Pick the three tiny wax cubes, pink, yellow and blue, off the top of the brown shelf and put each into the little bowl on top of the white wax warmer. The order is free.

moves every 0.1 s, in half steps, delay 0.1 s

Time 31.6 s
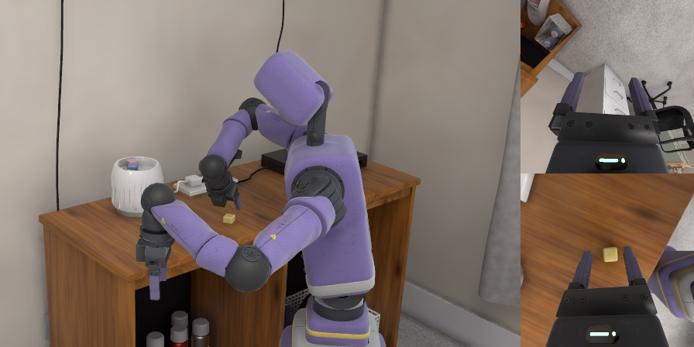C519 R487686717520576561595500470046e501628734 L458678588500600500496500400068e502649559

R504530501
R504530501
R504524501
R502516499
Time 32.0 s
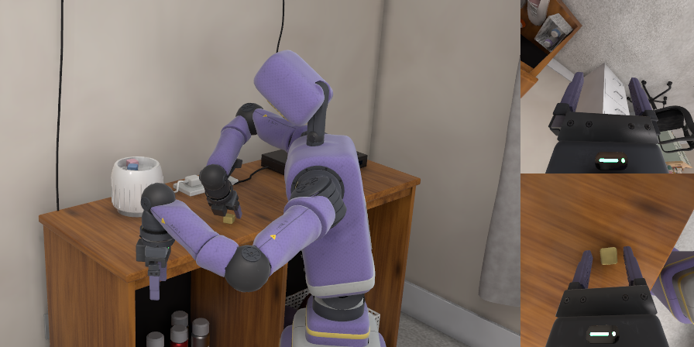C519 R487693717520576562595500469046e500631733 L458678588500600500496500400068e502649559

R502508499
R502502501
hold
hold
R502500501500502500476
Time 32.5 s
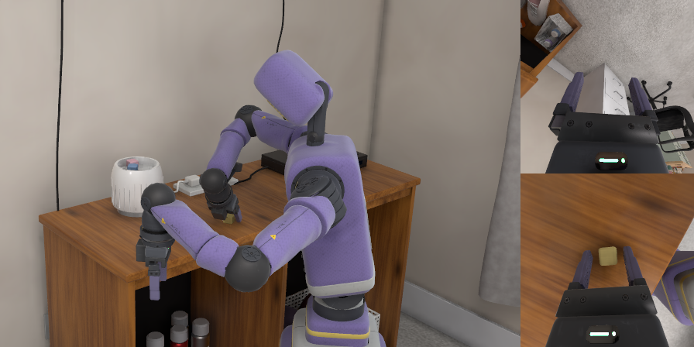C519 R487694717520576561595500470046e499632733 L458678588500600500496500400068e502649559

hold
hold
hold
hold
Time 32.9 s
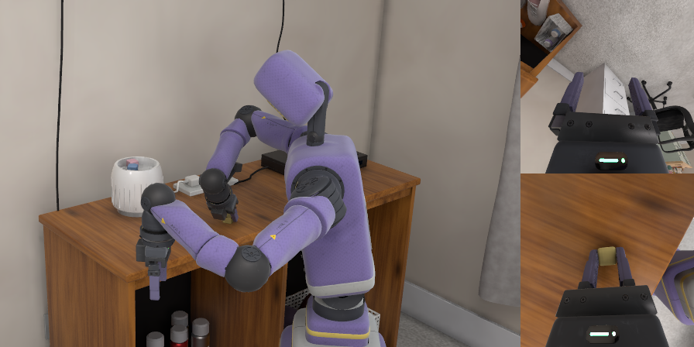C519 R487694717520576561595500469025e499632733 L458678588500600500496500400068e502649559

hold
R502498501500500500495
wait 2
R502484501e499486498
R498464501500496500500
R486446506500488500500
R474434509500478500500
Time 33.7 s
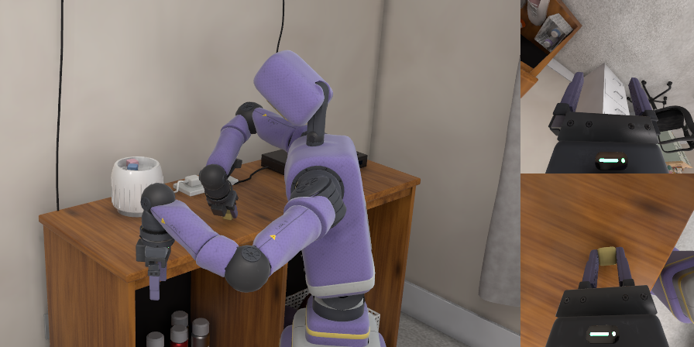C519 R486689717519577562596500471025e501627734 L458678588500600500496500400068e502649559

R470440512500470500500
R468452512500464500500
R468462512502462501500
R470466510502464501500
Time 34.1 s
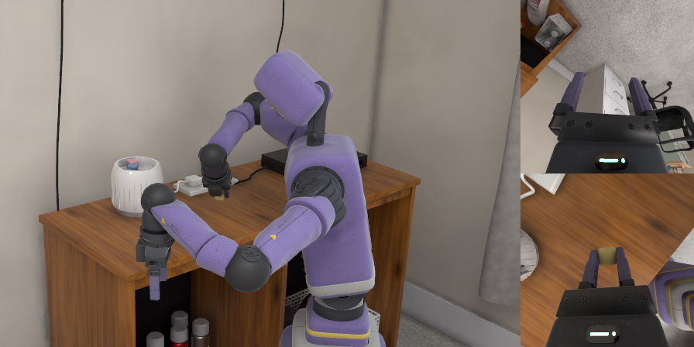C519 R479677720504577564600500495025e505622736 L458678588500600500496500400068e502649559

R471470508500464500500
R471476508500464500500
R473478509501462502500
R473478509499462502500
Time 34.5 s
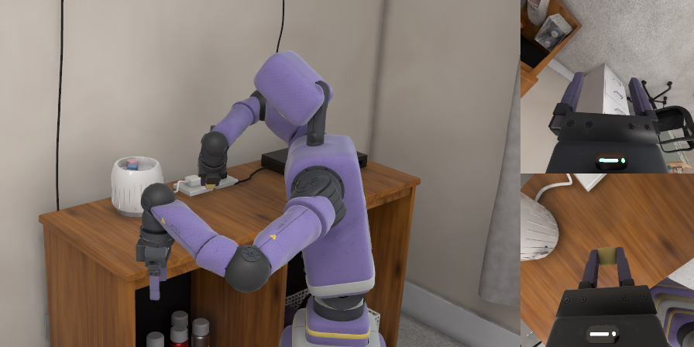C519 R472671722486577562597499523025e509621738 L458678588500600500496500400068e502649559

R473480507500464500500e517494507
R471480506502464501500
R471482506499464502500
R473482507499464502500
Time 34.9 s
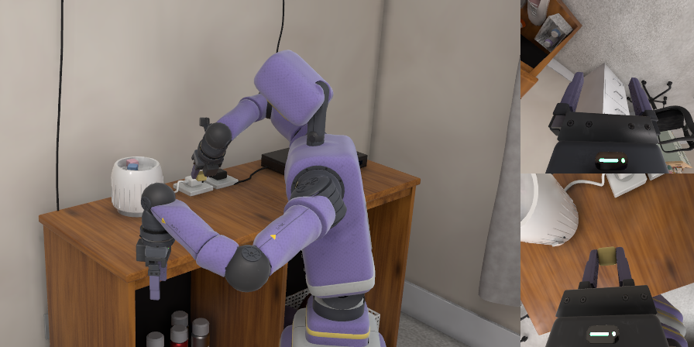C519 R465667723469577556587499549025e514621741 L458678588500600500496500400068e502649559

R473482507499464502500
R472484504500462500500
R472484504500462500500
R471484506499464502500
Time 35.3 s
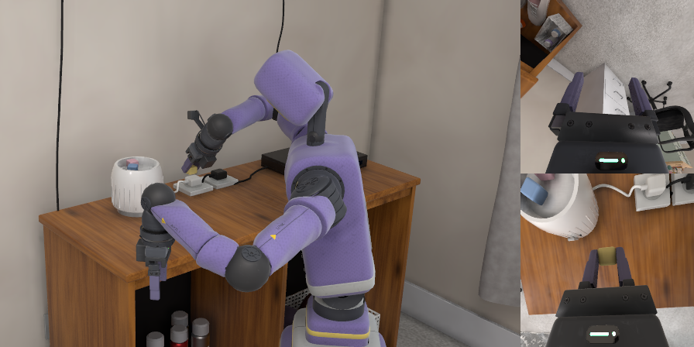C519 R458663724454577545569499572025e520623744 L458678588500600500496500400068e502649559

R471486506499464502500
R471486506499464502500
R469486506500464500500
R467486505500462500500
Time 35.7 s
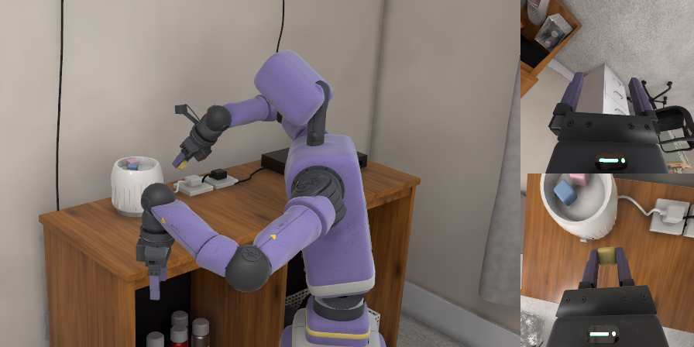C519 R451660726443577530547500588025e523626745 L458678588500600500496500400068e502649559

R465486507499462502500
R462488508499464502500
R460490509500464500500
R456490510500466500500e476484489
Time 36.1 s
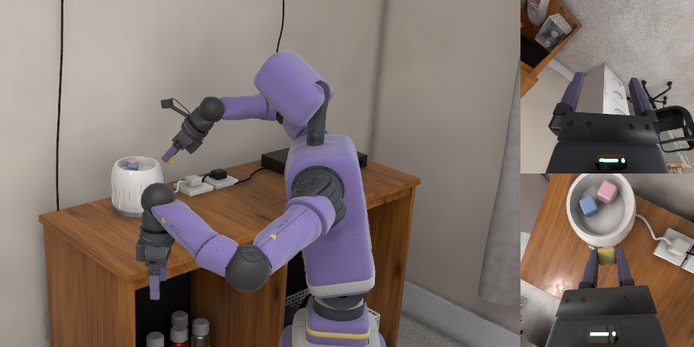C519 R442658728437577513520500598025e522626745 L458678588500600500496500400068e502649559

R451492511499472502500e467480484
R451496513499480502500
R464502510499488502500
R477502506
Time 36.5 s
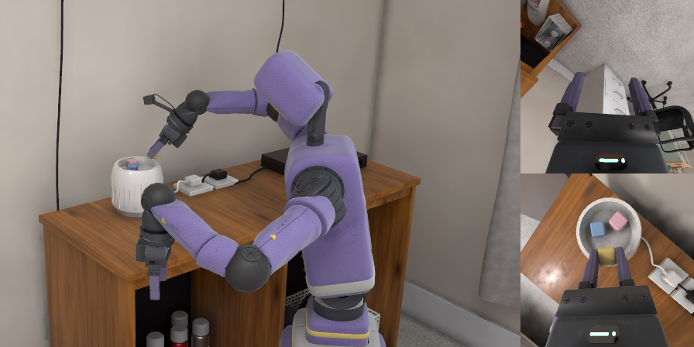C519 R431657731436577500500500600025e516623742 L458678588500600500496500400068e502649559

R489502501
hold
hold
hold
